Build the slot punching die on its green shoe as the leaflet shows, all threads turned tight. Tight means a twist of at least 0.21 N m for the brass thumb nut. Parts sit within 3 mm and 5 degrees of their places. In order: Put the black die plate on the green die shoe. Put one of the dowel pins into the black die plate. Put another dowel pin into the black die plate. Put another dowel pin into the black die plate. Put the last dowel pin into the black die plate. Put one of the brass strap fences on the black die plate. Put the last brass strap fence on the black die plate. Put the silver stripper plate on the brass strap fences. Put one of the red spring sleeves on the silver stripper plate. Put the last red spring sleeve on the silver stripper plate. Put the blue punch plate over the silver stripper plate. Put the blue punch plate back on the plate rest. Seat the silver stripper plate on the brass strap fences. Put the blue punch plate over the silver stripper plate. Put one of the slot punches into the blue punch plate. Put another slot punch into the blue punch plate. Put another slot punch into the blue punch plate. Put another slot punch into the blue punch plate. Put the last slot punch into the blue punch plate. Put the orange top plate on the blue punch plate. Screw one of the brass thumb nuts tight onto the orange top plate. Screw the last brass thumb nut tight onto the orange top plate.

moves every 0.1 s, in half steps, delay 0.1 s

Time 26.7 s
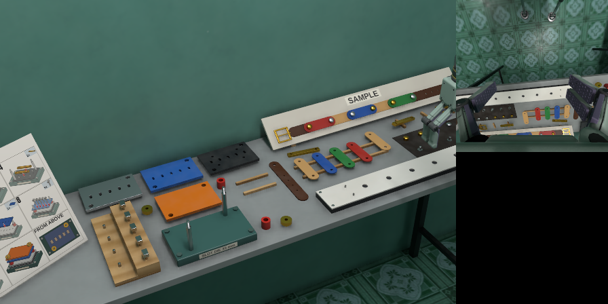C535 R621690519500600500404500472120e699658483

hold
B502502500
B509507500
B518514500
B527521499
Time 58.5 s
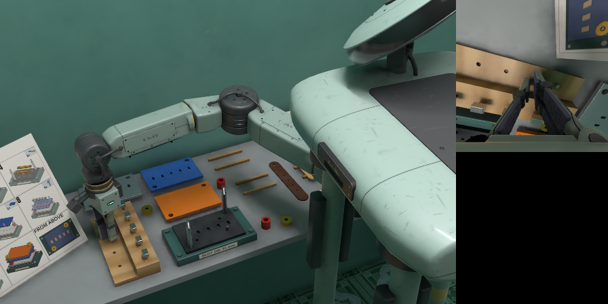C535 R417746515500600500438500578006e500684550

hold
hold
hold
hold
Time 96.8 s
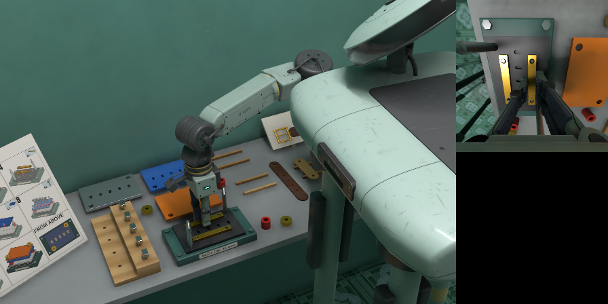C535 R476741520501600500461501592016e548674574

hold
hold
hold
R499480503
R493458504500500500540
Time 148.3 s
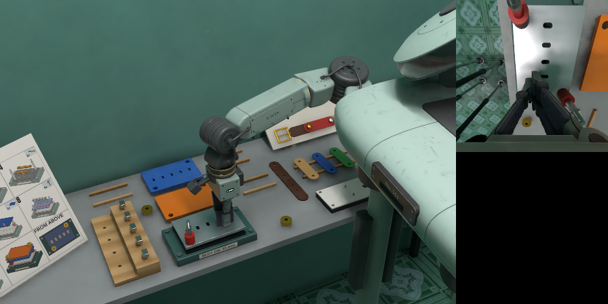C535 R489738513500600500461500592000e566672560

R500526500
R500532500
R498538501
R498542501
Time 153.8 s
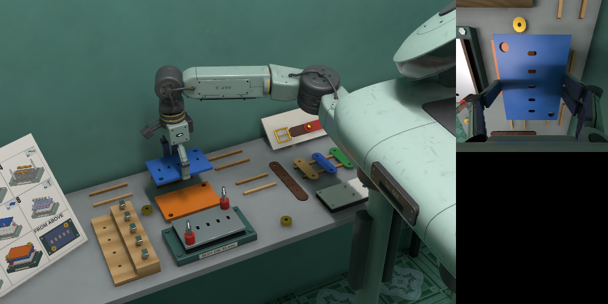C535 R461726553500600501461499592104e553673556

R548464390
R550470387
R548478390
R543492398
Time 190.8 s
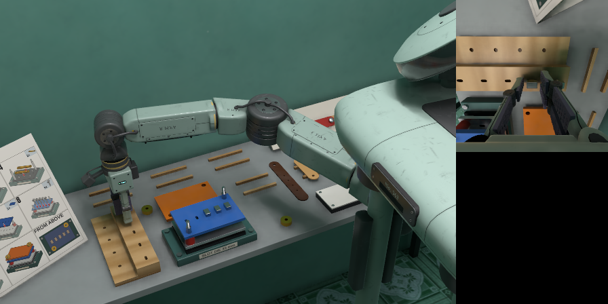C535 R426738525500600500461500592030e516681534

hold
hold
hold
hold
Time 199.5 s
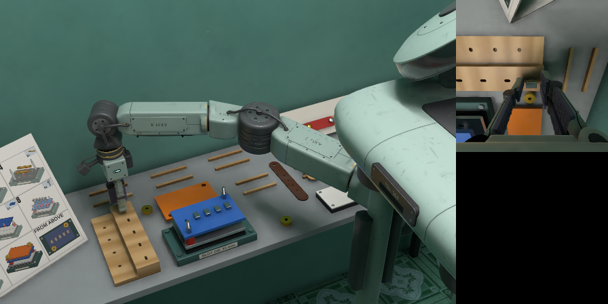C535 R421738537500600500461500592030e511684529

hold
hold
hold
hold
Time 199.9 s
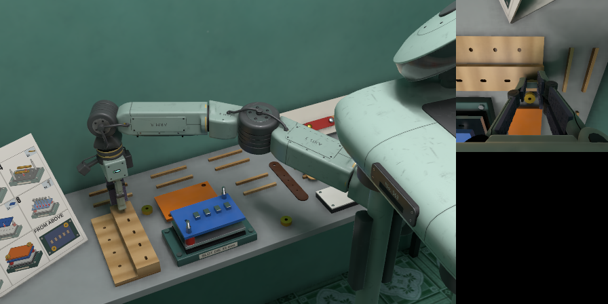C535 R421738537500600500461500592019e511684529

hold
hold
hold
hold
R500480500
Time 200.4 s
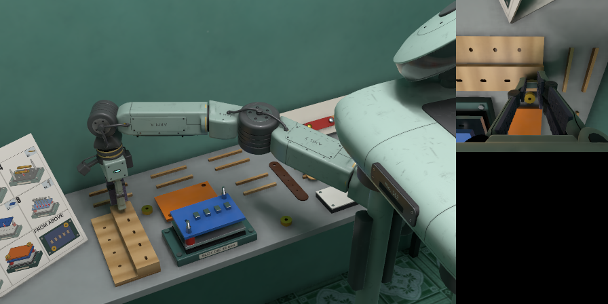C535 R421738537500600500461500592019e511684529

R502460499
R503442497
R509434495
R526430483
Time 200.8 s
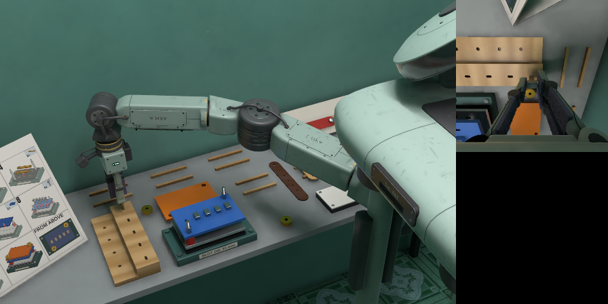C535 R422729537500600500461500592019e511678528

R545432471
R567440455
R584454448
R591468443
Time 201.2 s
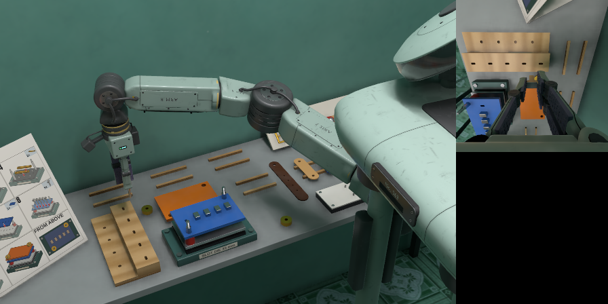C535 R433716529499600501461499592019e524669538

R592478441
R593492438
R592502439
R581514446
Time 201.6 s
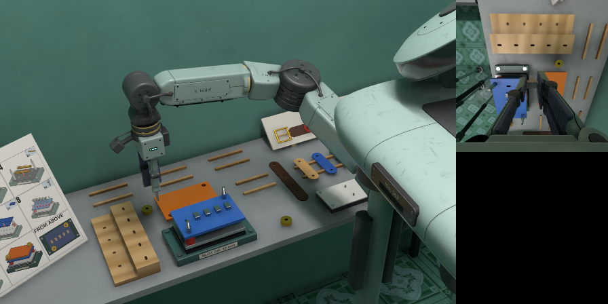C535 R453712517499600501461499592019e539664547

R565524456
R539532472
R519532488
R505520496
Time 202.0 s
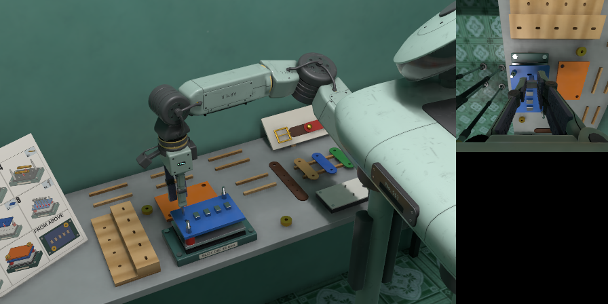C535 R464717509500600501461499592019e545665550

hold
hold
hold
R500502500
hold
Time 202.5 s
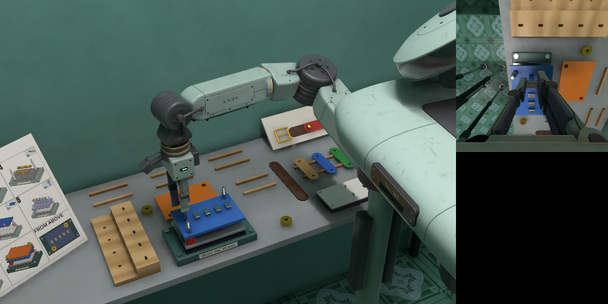C535 R465719509500600500461500592019e545666550

R500500500
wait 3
R502502499
R502506499
R500510500
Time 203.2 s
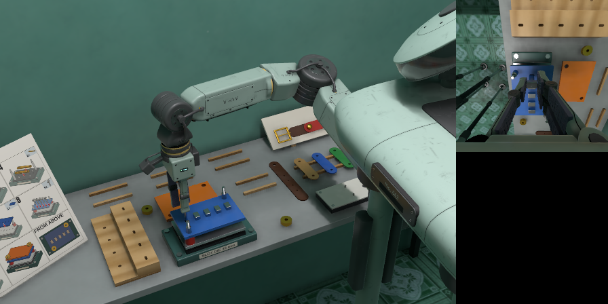C535 R465720509500600500461500592019e545666550

R500512500
R499512498
R499512498
R500510500498500501500
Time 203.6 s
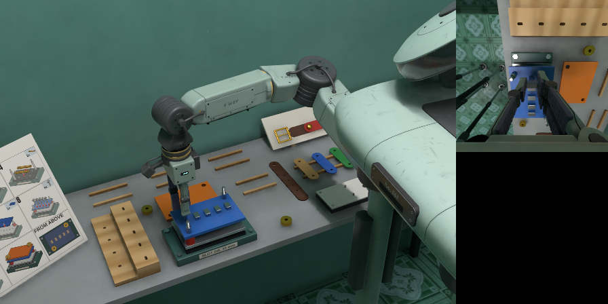C535 R465722509500600500461500592019e545667551

R500510500
R500512500
R500512500
R500510500
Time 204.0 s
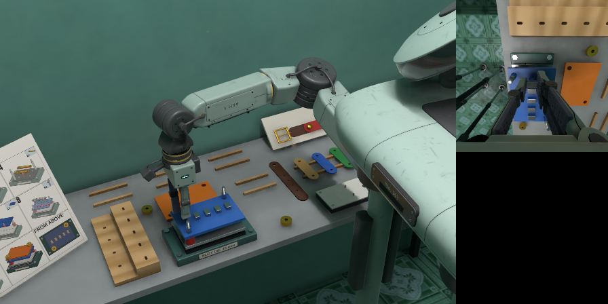C535 R465725509500600500461500592019e545669551

R500510500
R500512500
R500512500
R500512500
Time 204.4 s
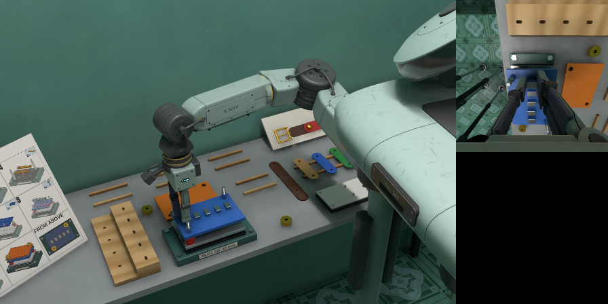C535 R465727509500600500461500592019e545670552

R500512500
R500512500
R500510500
hold
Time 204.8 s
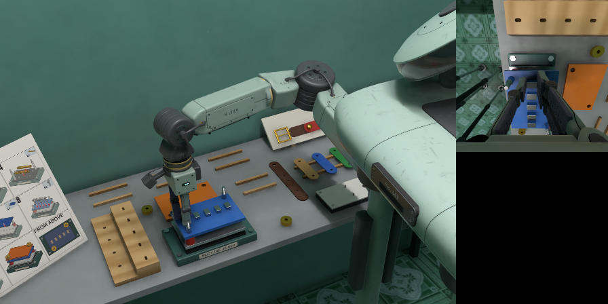C535 R465730509499600500461500592019e545671552

hold
hold
R500502500500500500510
R500502500500500500509
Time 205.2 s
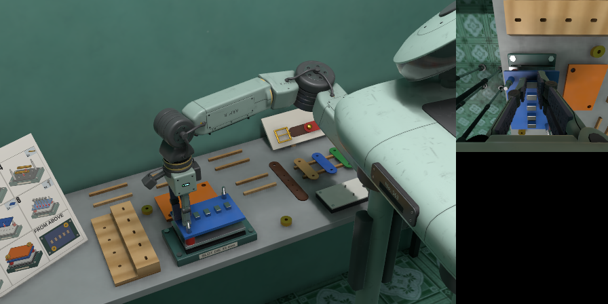C535 R465730509500600500461500592021e545671552

hold
R500500500
hold
hold
R501482502
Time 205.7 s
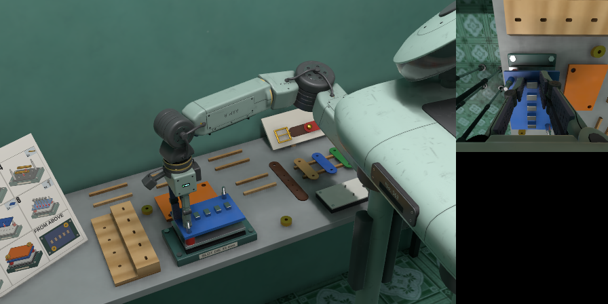C535 R465730509500600500461500592028e544671552

R500466506
R499462528
R498470551
R496480579
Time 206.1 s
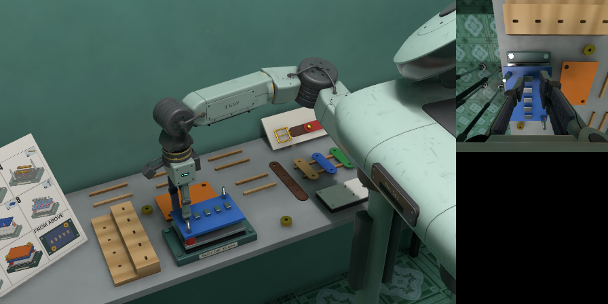C535 R465723515499600500461500592028e547668552

R498494597500500500540
R497512606500500500540
R496526604502500499540
R497544594502500499540
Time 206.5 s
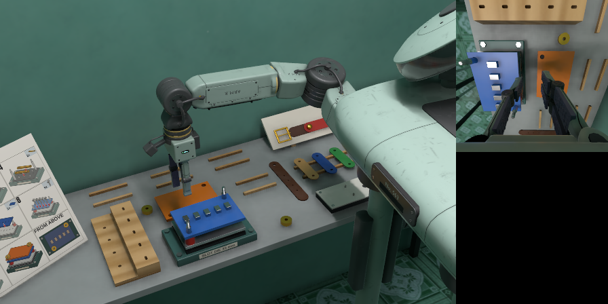C535 R464724536500600500461500592043e552671555

R498562578502500499540
R498574553501500502540
R499576528501500502540
R499566511502500499540
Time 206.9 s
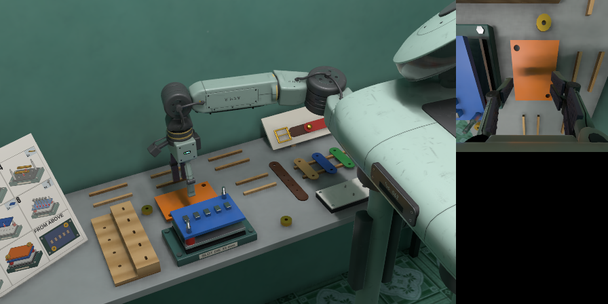C535 R463737548500600499461500592074e553677557

R499544503
R499524498
hold
hold
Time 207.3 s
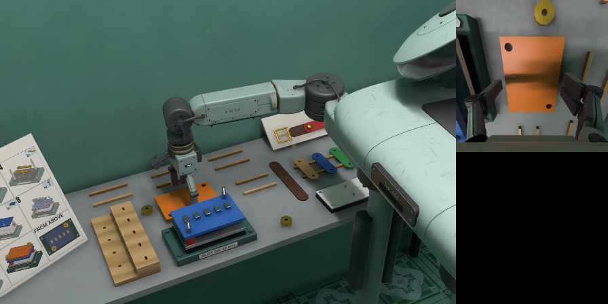C535 R463745549500600500461500592109e553682558

hold
hold
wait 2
R500512500
R500522500
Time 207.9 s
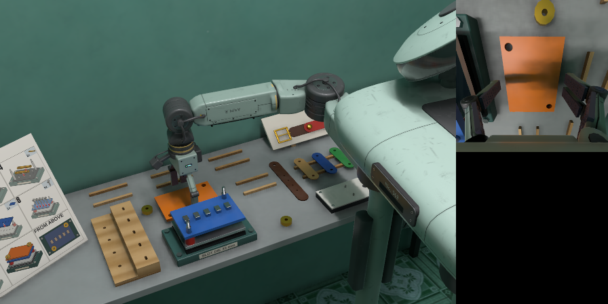C535 R463745549500600500461500592109e553682558

R500526500
R500522500
R500512500
hold
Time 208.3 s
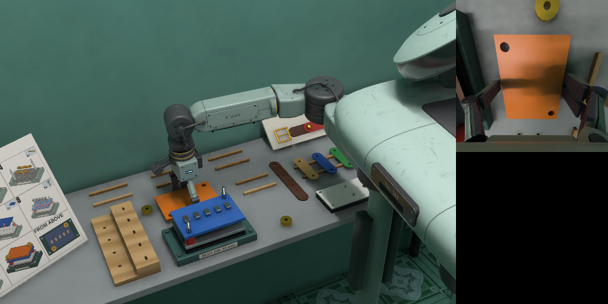C535 R463750549500600500461500592109e553685559

hold
R500500500500500500481
hold
hold
hold
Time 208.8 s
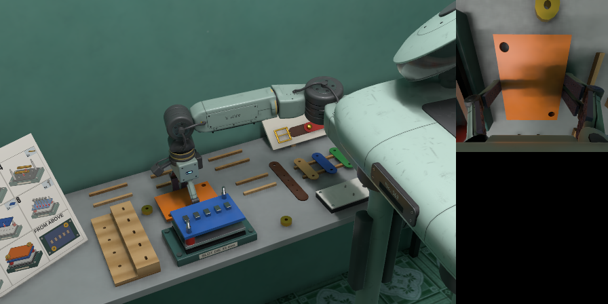C535 R463750549500600500461500592104e553685559

hold
hold
hold
hold
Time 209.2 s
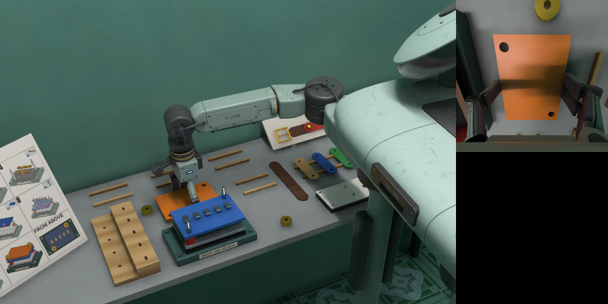C535 R463750549500600500461500592103e553685559

hold
hold
R500480500
R500454500
R499422498
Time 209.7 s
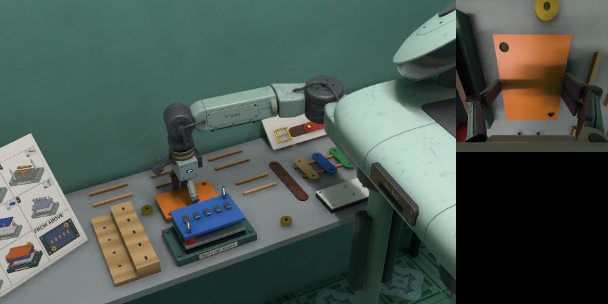C535 R463746549500600500461500592103e553683558

R504402492
R510392478
R519398460
R526412437500500500500
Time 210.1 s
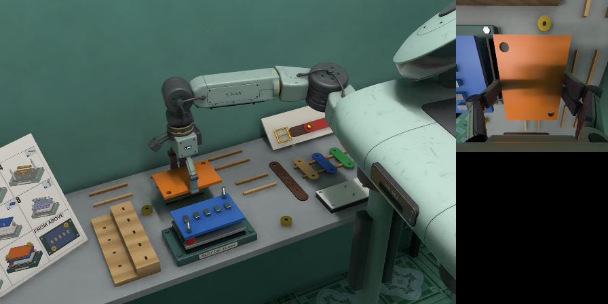C535 R465725544500600500461500592103e555672556

R533432420
R539458407e516476497
R542482404
R539508412
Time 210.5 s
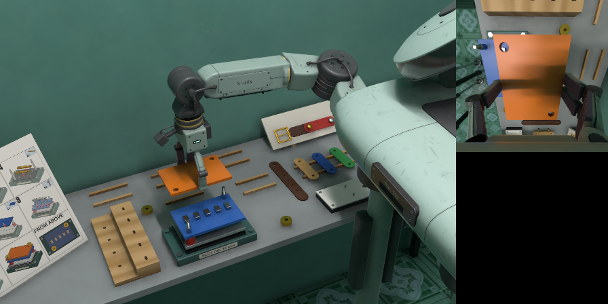C535 R473715525499600501461499592103e558665555

R532528424
R518538452
R508536479
R502522493
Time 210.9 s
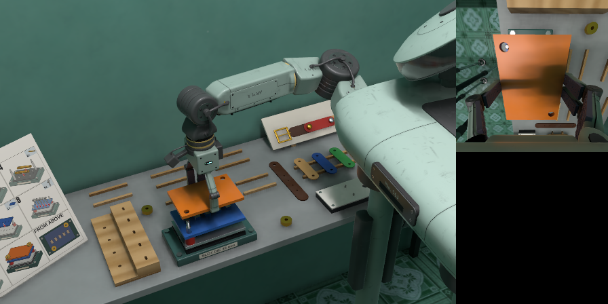C535 R478722514500600500461500592103e558666556

hold
hold
hold
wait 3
R500504500
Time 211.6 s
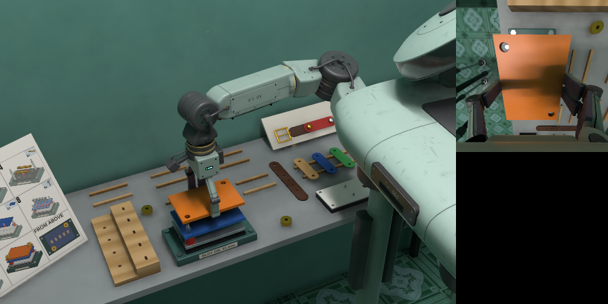C535 R478723514500600500461500592103e558667556

R500510500502500499500
R500516500
R500518500
R500518500
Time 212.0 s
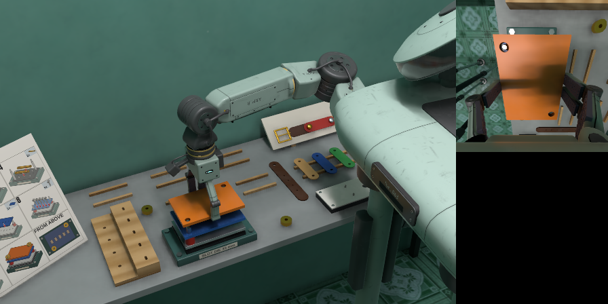C535 R478726514500600501461499592103e558668556

R500520500
R500518500
R500512500
R500504500
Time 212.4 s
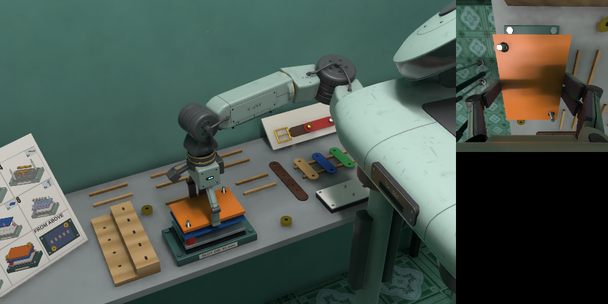C535 R478730514500600501461499592103e558670557

hold
hold
R500502500501500502510
hold
R500500500
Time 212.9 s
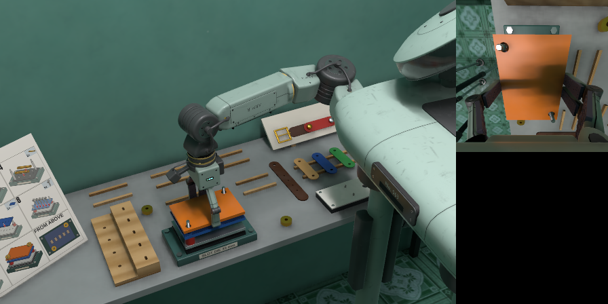C535 R478730514500600501461499592108e558670557

hold
hold
hold
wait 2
R502484499500498500500
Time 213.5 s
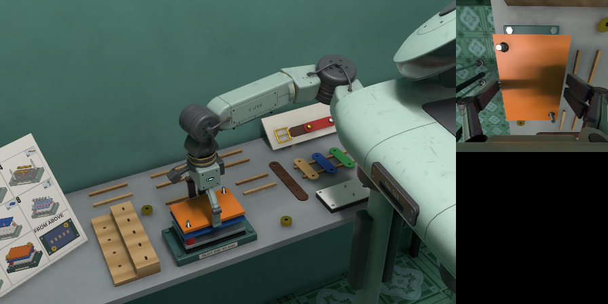C535 R478730514499600501461499592114e558670557

R507468502500494500500
R527462506499482498500
R552466511499466498500
R575474516500450500500
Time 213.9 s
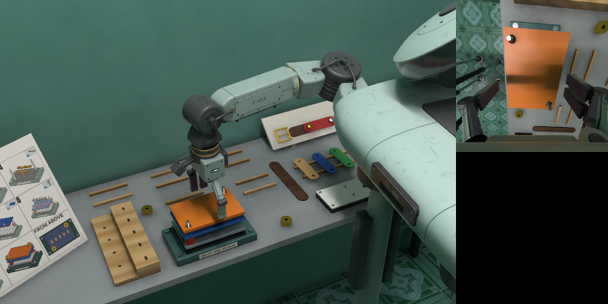C535 R484723515500600501448499586114e564668558

R590484519500438500500
R597494521499432498500
R599504520499432498460
R599514520499432498460e601534505
